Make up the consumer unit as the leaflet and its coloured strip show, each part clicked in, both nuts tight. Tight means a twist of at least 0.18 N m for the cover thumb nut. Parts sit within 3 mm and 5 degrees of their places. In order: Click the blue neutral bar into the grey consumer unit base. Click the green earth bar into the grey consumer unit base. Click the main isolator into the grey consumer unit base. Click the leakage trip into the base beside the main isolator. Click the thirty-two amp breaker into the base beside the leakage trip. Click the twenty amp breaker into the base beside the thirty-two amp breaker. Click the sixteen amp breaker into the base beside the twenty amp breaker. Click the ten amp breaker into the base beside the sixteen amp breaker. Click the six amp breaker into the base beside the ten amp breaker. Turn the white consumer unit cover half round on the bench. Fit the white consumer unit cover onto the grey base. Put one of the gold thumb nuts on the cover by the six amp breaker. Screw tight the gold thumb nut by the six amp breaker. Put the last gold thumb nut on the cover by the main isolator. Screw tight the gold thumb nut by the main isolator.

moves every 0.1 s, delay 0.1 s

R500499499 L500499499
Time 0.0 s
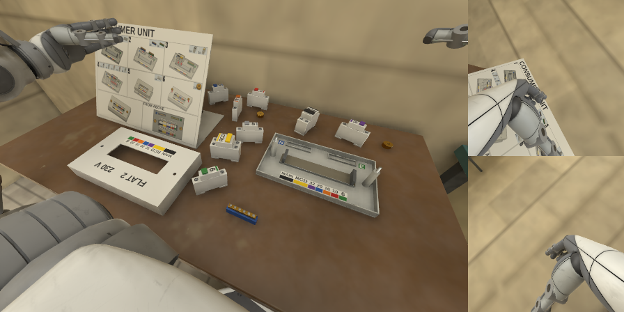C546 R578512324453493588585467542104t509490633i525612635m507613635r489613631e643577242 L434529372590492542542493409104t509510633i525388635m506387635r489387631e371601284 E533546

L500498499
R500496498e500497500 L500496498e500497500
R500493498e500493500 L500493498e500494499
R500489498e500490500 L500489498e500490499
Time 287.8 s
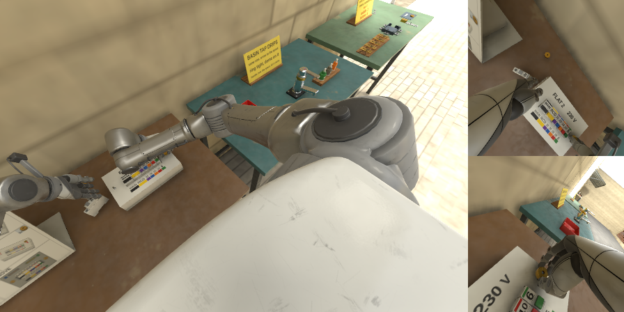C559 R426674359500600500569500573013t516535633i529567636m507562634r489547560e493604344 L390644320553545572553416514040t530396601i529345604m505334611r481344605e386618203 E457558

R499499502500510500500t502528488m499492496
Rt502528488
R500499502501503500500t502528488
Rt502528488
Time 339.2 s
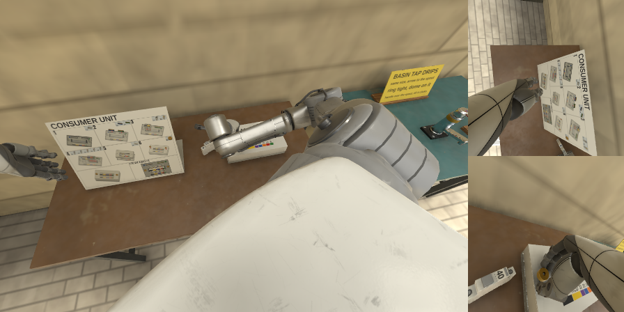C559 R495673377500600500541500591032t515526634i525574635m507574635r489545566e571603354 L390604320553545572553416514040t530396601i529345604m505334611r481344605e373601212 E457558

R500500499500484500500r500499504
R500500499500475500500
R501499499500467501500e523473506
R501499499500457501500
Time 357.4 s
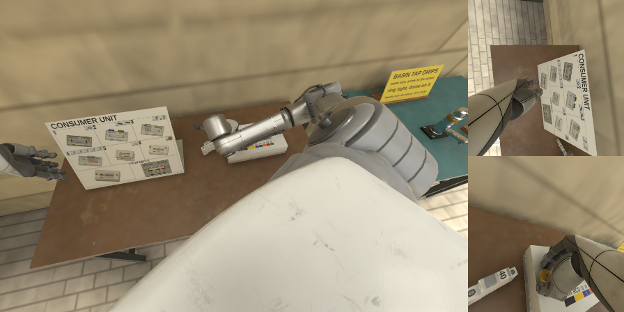C559 R494673377499600500541500591032t515527634i526575636m507575636r489545568e570600356 L390604320553545572553416514040t530396601i529345604m505334611r481344605e373601212 E457558

hold
hold
Rr500500501
R501500498500493499500
R503501498500485499500
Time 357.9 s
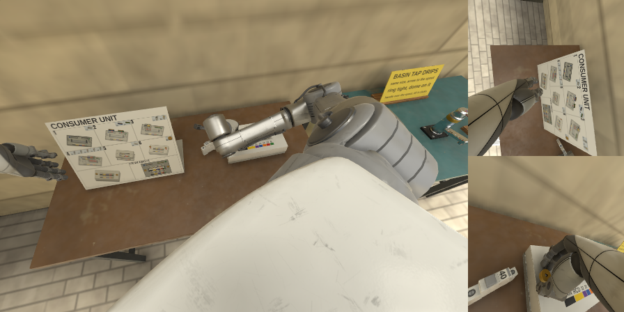C559 R494673377500600500539500592032t515527634i526575636m507575635r489544571e570600356 L390604320553545572553416514040t530396601i529345604m505334611r481344605e373601212 E457558

R504500499500477500500
R503498499500470501500e522475504
R502498498500466501500
R502498499500466500500
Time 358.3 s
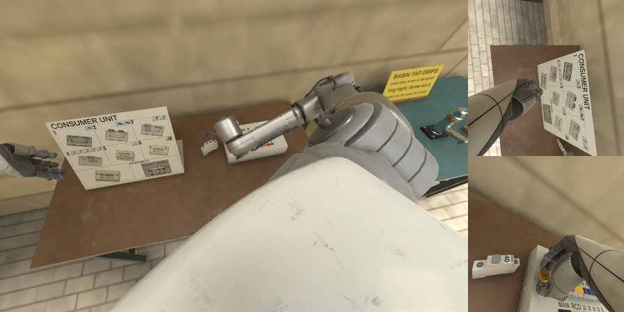C559 R495674377500600500502500600032t515527634i526575636m507575635r489544571e576594357 L390604320553545572553416514040t530396601i529345604m505334611r481344605e373601212 E457558

R501499499500471501500
R501500499500478501500e511482502
R501500499500488501500
hold
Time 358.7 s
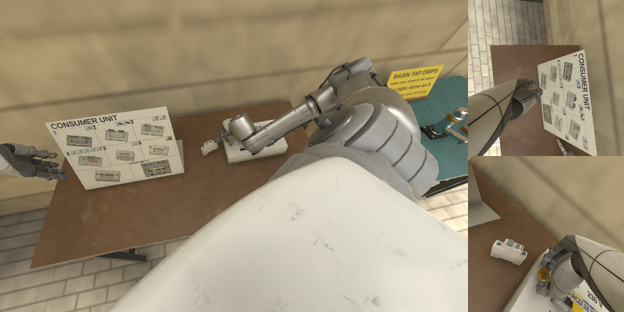C559 R496674377501600500463500593032t515527634i526575636m507575635r489544571e584583358 L390604320553545572553416514040t530396601i529345604m505334611r481344605e373601212 E457558

hold
R500499499500500500500
hold
Rt501503500i500496500m500497500
Rt501507500i500492500m500494500
Rt502509500i500490500m500491500
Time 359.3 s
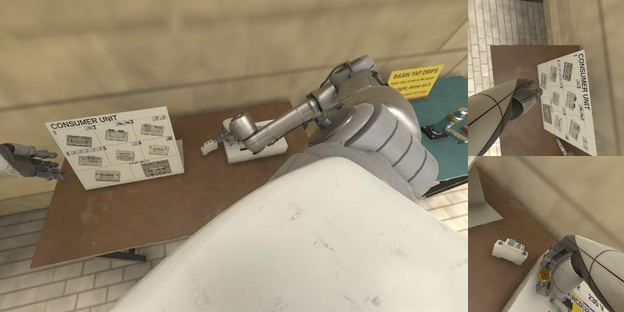C559 R496674377500600500463500593030t515527634i526574636m507574635r489544571e584583358 L390604320553545572553416514040t530396601i529345604m505334611r481344605e373601212 E457558

hold
Rt500501500i500497500m499500500
Rt501512496i498493497m499495497r500500499
Rt503526490i497486494m499489494r500500497
Rt504534486i497483493m499485493
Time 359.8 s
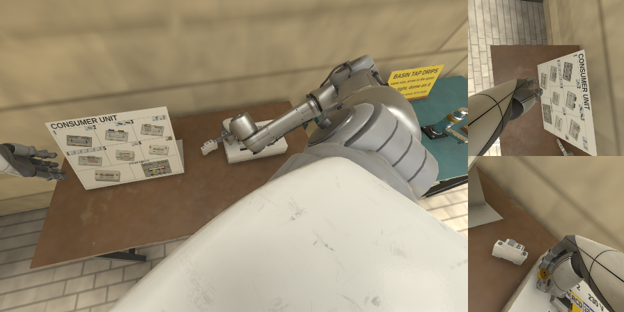C559 R496674377500600500463500593019t516532635i526567636m507568635r489544571e584583358 L390604320553545572553416514040t530396601i529345604m505334611r481344605e373601212 E457558

Rt502526490i498486495m500489495r500500497
Rt502525491m500489496r500500497
Rt502525491r500500497
Rt503529489i497485495m499487495r500500497
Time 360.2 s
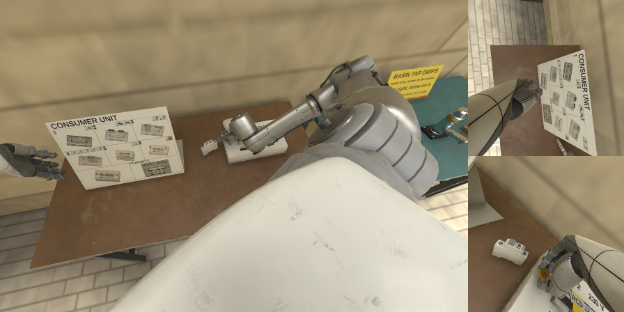C559 R496674377500600500463500593017t516534634i526566635m507567634r489544567e584583358 L390604320553545572553416514040t530396601i529345604m505334611r481344605e373601212 E457558

Rt503529488r500501497
Rt502525490i497486495m500489495r500501497
R501499500500501500500t502525490r500501497
R501499500500503500500t502525491r500501498
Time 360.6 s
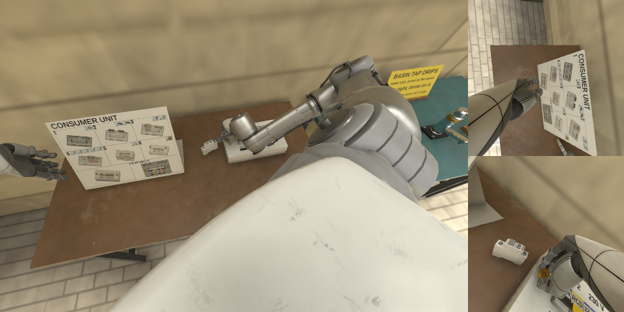C559 R496674377500600500463500593017t516534634i526566636m506567635r489545563e584583358 L390604320553545572553416514040t530396601i529345604m505334611r481344605e373601212 E457558

R501499500500506500500t502527490
R501499499500509500500t503531487i498484494m499487494r500502499
R501499499500512500500t503534485i497482493m499485493
R500499499500515500500t503535484m499484493
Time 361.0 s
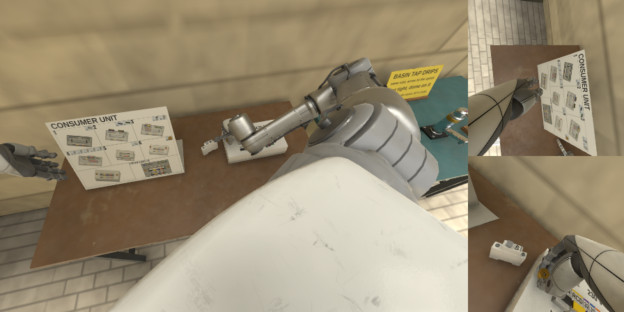C559 R496674377500600500471500596016t516534634i526565635m507567635r489546561e583585358 L390604320553545572553416514040t530396601i529345604m505334611r481344605e374601212 E457558

R500499499500517500500t503535484
R501499499500517500500t503535484
R501499499500518499500t503535485m498483492e487511501
R501499499500518499500t503534485
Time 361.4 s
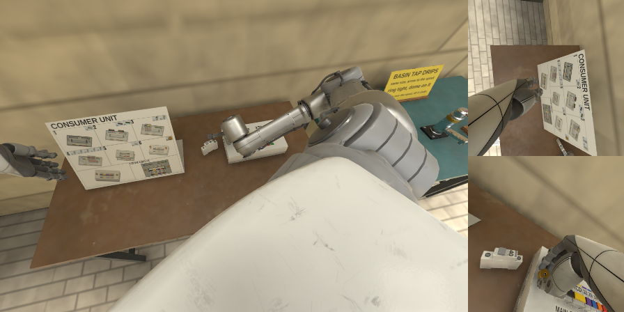C559 R495674377499600500494500600015t516534634i526564635m508568635r489547560e580591357 L390604320553545572553416514040t530396601i529345604m505334611r481344605e374601212 E457558

R501499499501518500500t503534485
R502499499501518500500t503534485
R502499499500517499500t503534485
R502499500500515499500t503534485
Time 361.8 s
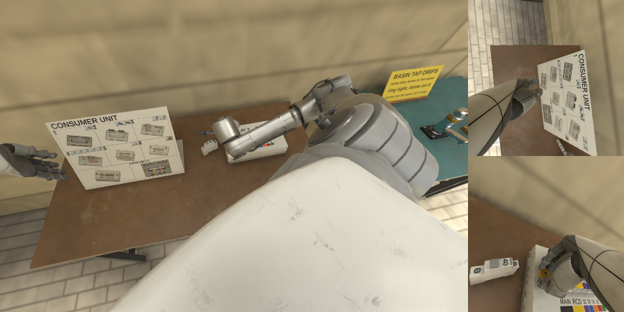C559 R495674377500600500523500597015t516535634i526564635m507568635r489547560e574598356 L390604320553545572553416514040t530396601i529345604m505334611r481344605e374601212 E457558

R502499500500513500500t503534485
R502499499500510500500t503534485i496485494e492505501
R502499499500507499500t503534485
Rt503534485
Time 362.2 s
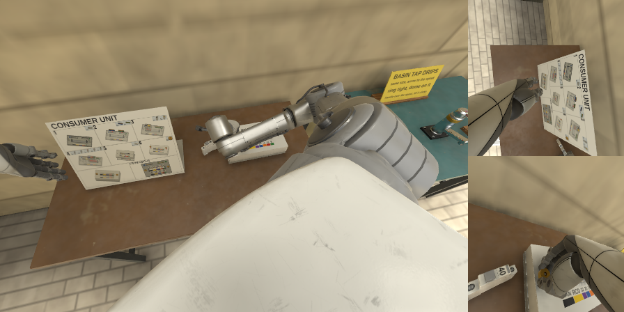C559 R495673377500600500539500592015t516535634i527564635m507568635r489547560e571600356 L390604320553545572553416514040t530396601i529345604m505334611r481344605e374601212 E457558

R502499499500502500500t503534485
Rt503534485
Rt503534485m499482491
R501499499500500500500t503534485
Rt503534485
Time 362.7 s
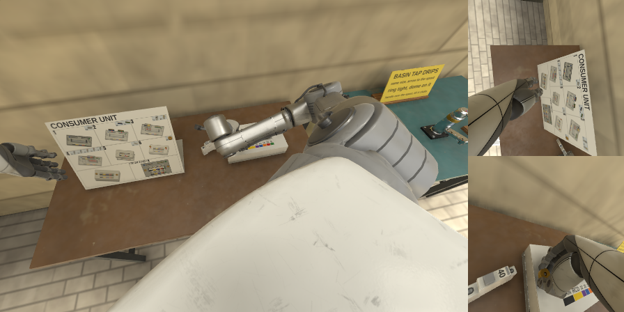C559 R495673377500600500540500592015t516535634i527564635m507568635r489547560e570600356 L390604320553545572553416514040t530396601i529345604m505334611r481344605e374600212 E457558

Rt503534485
Rt503534485
R501499499500500500500t503534485
Rt503534485
Rt503534485
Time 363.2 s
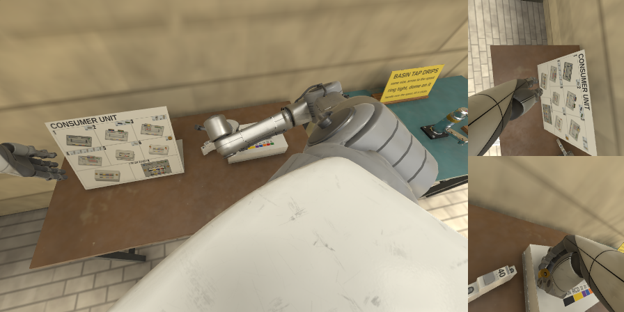C559 R495673377500600500539500592015t516535634i527564635m508568635r489547560e570600356 L390604320553545572553416514040t530396601i529345604m505334611r481344605e374600212 E457558

Rt503534485
Rt502528489i497488495m498485493
Rt500511497i499495499m499494498
Rt500499500i500501500m501500500
Rm501501500
Ri499501500
Rt500500499i499501500m500501500
Rt500498500i500502500m500502500
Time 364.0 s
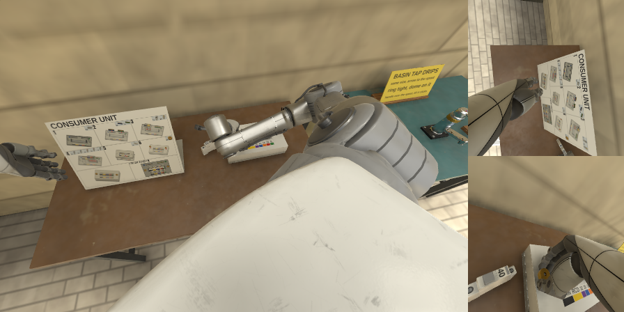C559 R495673377500600500539500592020t516532634i527567636m508570635r489547560e570600356 L390604320553545572553416514040t530396601i529345604m505334611r481344605e373600212 E457558

Rt499494500i499508500m500506500r500499503
Rt499494500i499509499m499507499r500499505
Rt499496501m499504500r500499506
Rt500499500i500502500m499500500r500499505
Rm500498500r500498505
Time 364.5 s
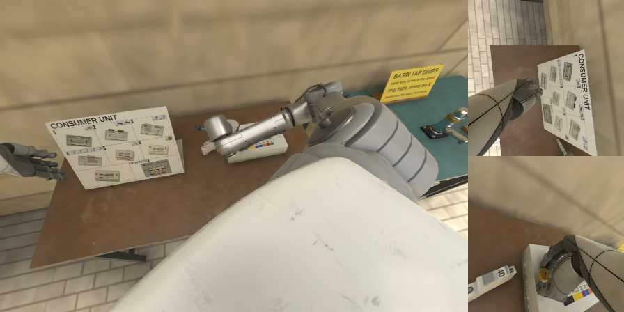C559 R495673377500600500540500592035t514526634i526576635m507577635r489546566e570600356 L390604320553545572553416514040t530396601i529345604m505334611r481344605e373600212 E457558

Ri500499501m500498500r500498504
R501499499500496500500
R502499499500490500500
R502499499500483500500
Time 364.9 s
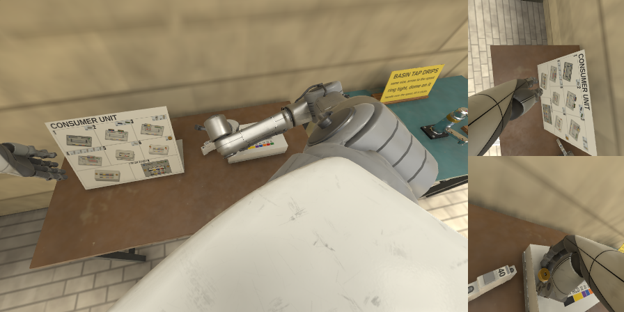C559 R495673377500600500537500593033t515526634i526575636m507575635r489544571e571599356 L390604320553545572553416514040t530396601i529345604m505334611r481344605e373600212 E457558

R502499499500477500500
R501498499500473501500e518478504
R501498499500473501500
R501499499500478501500
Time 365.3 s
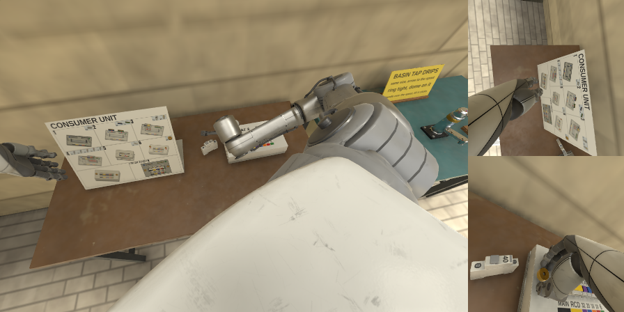C559 R496673377501600500501500600033t515526634i526575636m507575635r489543571e579590358 L390604320553545572553416514040t530396601i529345604m505334611r481344605e373600212 E457558

R501500499500484501500
R500500499500491501500
hold
hold
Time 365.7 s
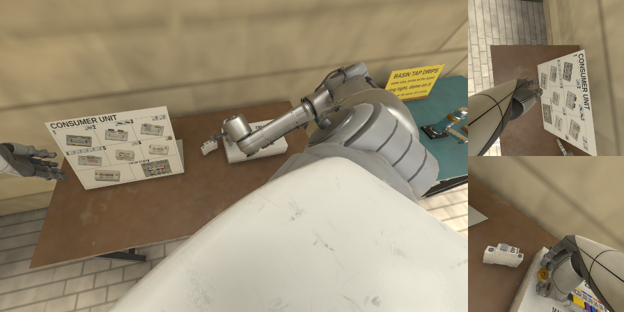C559 R496673377500600500481500598033t515526634i526575636m507575635r489543571e582587358 L390604320553545572553416514040t530396601i529345604m505334611r481344605e373600212 E457558

R500499499500500500500i500497499m500499500
Rt501503500i500493499m500495500
Rt501507501i500491500m500492500
Rt502510500i500490500m500490500
Rt502510500i499500500m500495500
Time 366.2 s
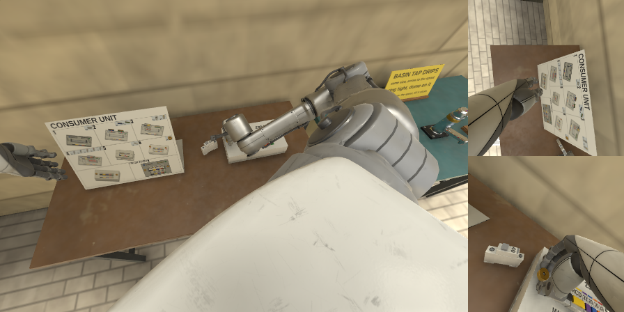C559 R496673377500600500481500598024t515529634i526569635m507570635r489543571e582587358 L390604320553545572553416514040t530396601i529345604m505334611r481344605e373600212 E457558

Rt500505499i499496499m500498499
Rt502518494i498489497m499492496r500500498
Rt503526490i498484495m499487494r500500497
Rt502525490r500500497
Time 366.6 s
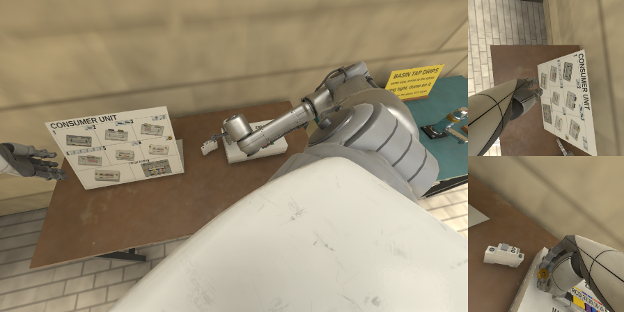C559 R496673377500600500481500598017t516533634i526567636m507567635r489544570e582587358 L390604320553545572553416514040t530396601i529345604m505334611r481344605e373600212 E457558

Rt502526490i497484494m499487494r500500497
Rt503530488i496482493m499485493r500500497
Rt503533486i496481493m499484493r500500497
Rt504536484i496479492m499483492r500501497
Rt504536484r500501497
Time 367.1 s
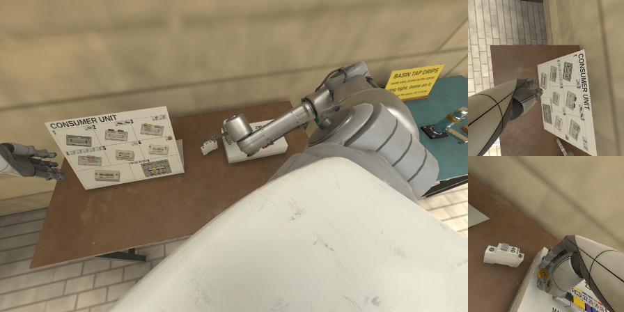C559 R496673377500600500481500598016t516534634i527566636m506566635r489544565e582587358 L390604320553545572553416514040t530396601i529345604m505334611r481344605e373600212 E457558

R500499499500501500500t504536484r500501497
R500499499500503500500t504536484r500501498
R499499498500506500500t504536484
R499499498500509500500t504536484r500502499
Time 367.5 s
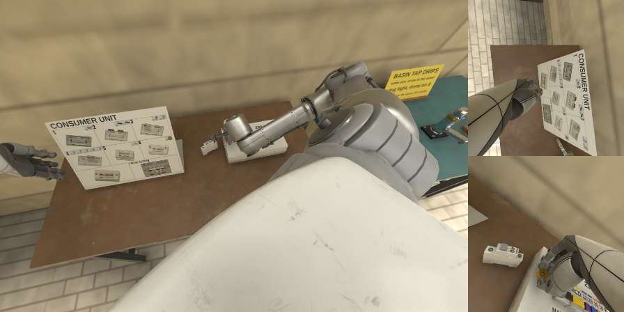C559 R496673377500600500482500598015t516534634i528566636m505564635r489545561e582587358 L390604320553545572553416514040t530396601i529345604m505334611r481344605e373600212 E457558

R499499499500512500500t504536484m501486493e490508501
R499499499500516500500t504535484
R498499499500519500500t503535485m500487494
R498499499500520500500t503534485
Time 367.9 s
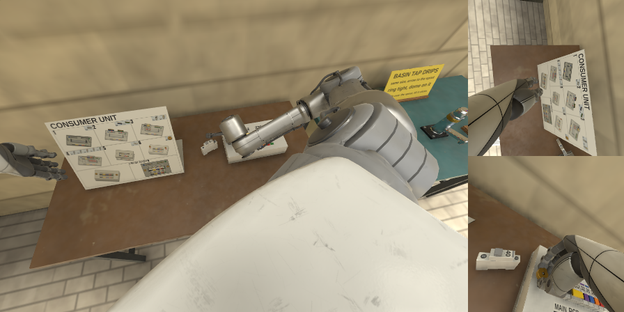C559 R496673377500600500500500600014t516534634i529565636m507564635r489547560e579591357 L390604320553545572553416514040t530396601i529345604m505334611r481344605e373600212 E457558

R499500499500520500500t503533485i493481492e484514499
R500500499500518499500t503532486i494483493
R500499499500516499500t503531487
R501500499500512499500t503533486m500483492
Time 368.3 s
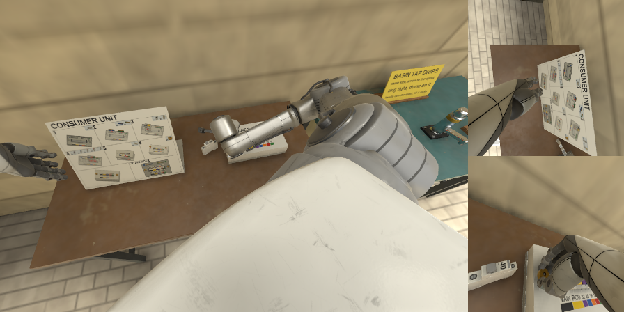C559 R496673377500600500528500596014t516535634i527564635m506566635r489547560e573597357 L390604320553545572553416514040t530396601i529345604m505334611r481344605e373601212 E457558

R501500499500509500500t503533486
Rt503533486i495483493
Rt503533486
Rt503533486
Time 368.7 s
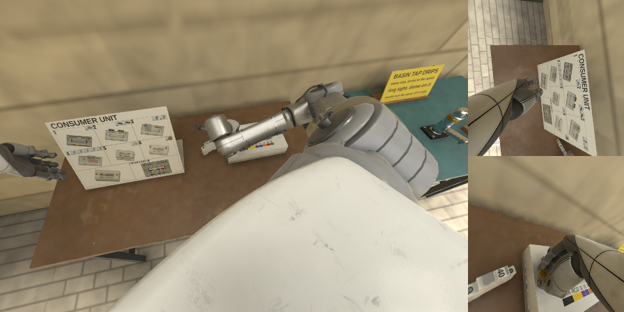C559 R495673377500600500540500592015t516534634i527564636m507567636r489547560e571600356 L390604320553545572553416514040t530396601i529345604m505334611r481344605e374601212 E457558

Rt503533486
Rt502527490i496486495m498486494
Rt501510497i498495498m499494498
Rt500499500i500501500m501500500
Rm501501500
Ri500501500
R501500499500501500500t500500499m500501500
Rt500498500i499502500m500502500
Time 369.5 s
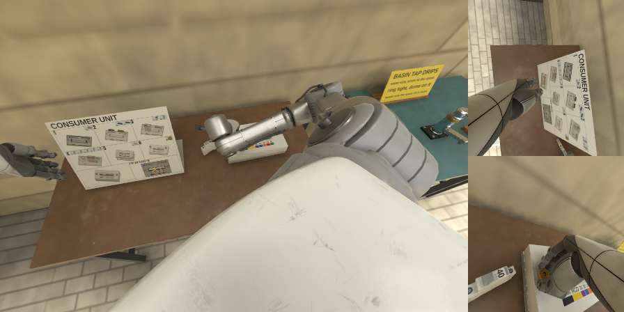C559 R495673377500600500540500592019t515532634i528566636m508569636r489547560e571600356 L390604320553545572553416514040t530396601i529345604m505334611r481344605e373601212 E457558

Rt499495499i499507499m500506499r500499503
Rt499492500i499511499m500508499r500499505
Rt499491500i499512499m500509500r500499506
Rt498491500i499510500m499510500r500499505
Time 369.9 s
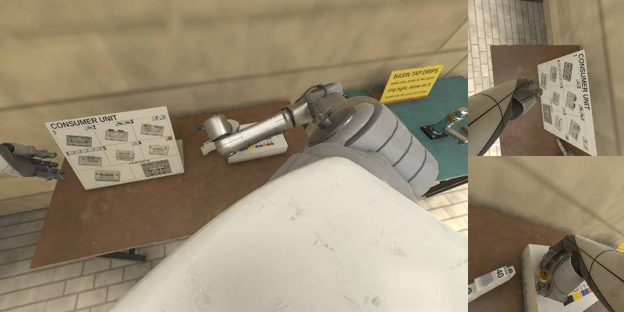C559 R496673377500600500541500591034t514525634i527576635m508576635r489546564e571600356 L390604320553545572553416514040t530396601i529345604m505334611r481344605e373601212 E457558

Rt498491500i499509500m499510500r500498505
Rt498490500i500509501m500510500r500498504
Rt498490500i500510500m500510500
Rt498489500i500510500m500511500
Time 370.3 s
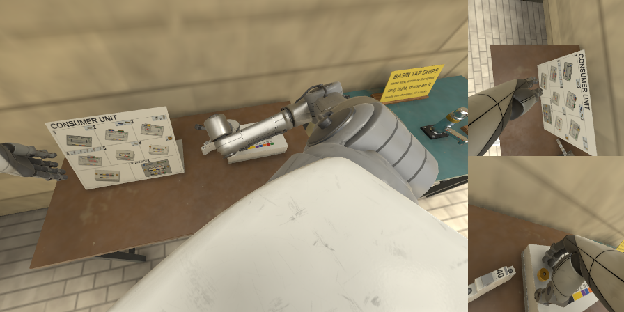C559 R496673377500600500541500591059t513513634i526588635m507589635r489543571e571600356 L390604320553545572553416514040t530396601i529345604m505334611r481344605e373601212 E457558

Ri500508500m500507500
Ri500504500
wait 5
R501499499
R501497499
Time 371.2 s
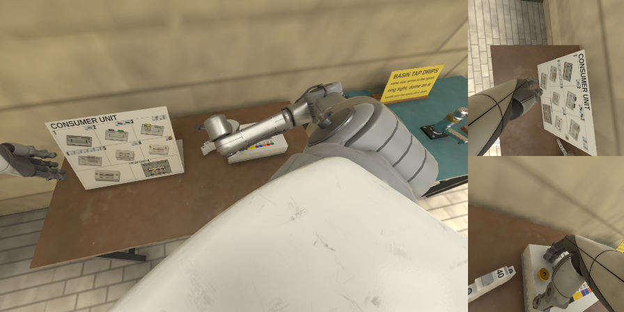C559 R496673377500600500541500591077t511504634i526597635m507597635r489543571e570600356 L390604320553545572553416514040t530396601i529345604m505334611r481344605e373601212 E457558

R500495499
R500489499
R500481499
R501471499e502486508
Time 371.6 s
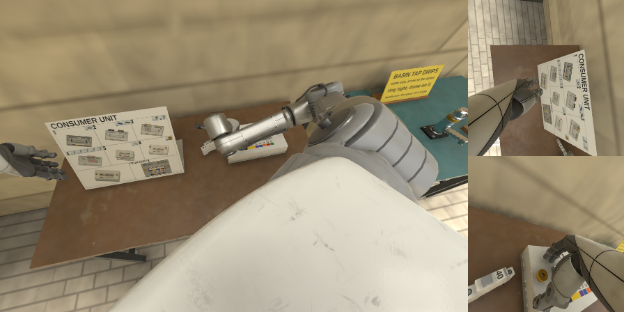C559 R495671377500600500541500591077t511504634i526597635m507597635r489543571e571599356 L390604320553545572553416514040t530396601i529345604m505334611r481344605e373601212 E457558

R501462499e502481510
R501458499e502481509
R500458499e501482508
R500467499e500486507
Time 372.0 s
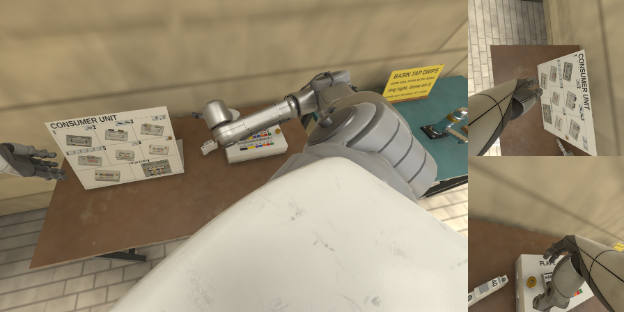C559 R496656377500600500541500591077t511504634i526597635m507597635r489543571e573592360 L390604320553545572553416514040t530396601i529345604m505334611r481344605e373600212 E457558

R500477499
R501488499
hold
hold
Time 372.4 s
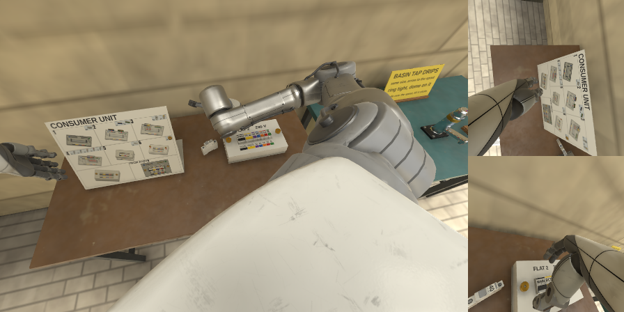C559 R496645377500600500541500591077t511504634i526597635m507598635r489543571e573587362 L390604320553545572553416514040t530396601i529345604m505334611r481344605e373600212 E457558

R500500499
hold
hold
hold
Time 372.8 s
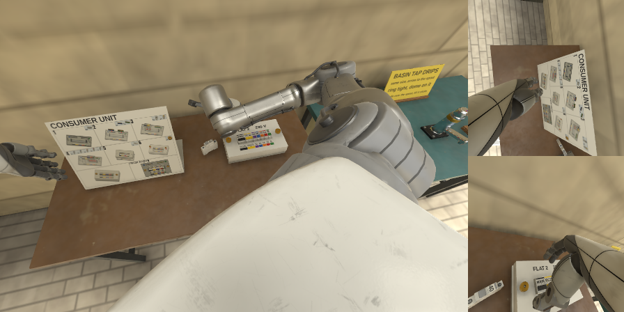C559 R496645377500600500541500591077t511504634i526597635m507598635r489543571e573587362 L390604320553545572553416514040t530396601i529345604m505334611r481344605e373600212 E457558

hold
hold
hold
hold
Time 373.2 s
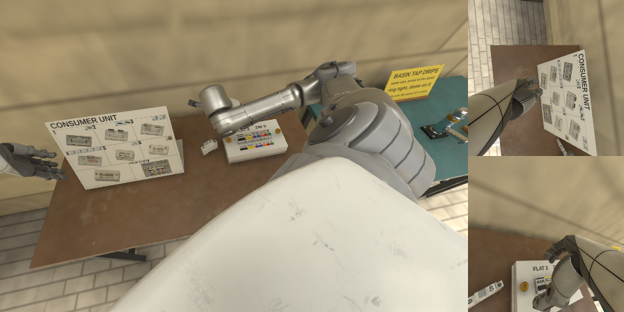C559 R496645377500600500541500591077t511504634i526597635m507598635r489543571e573587362 L390604320553545572553416514040t530396601i529345604m505334611r481344605e373600212 E457558

done
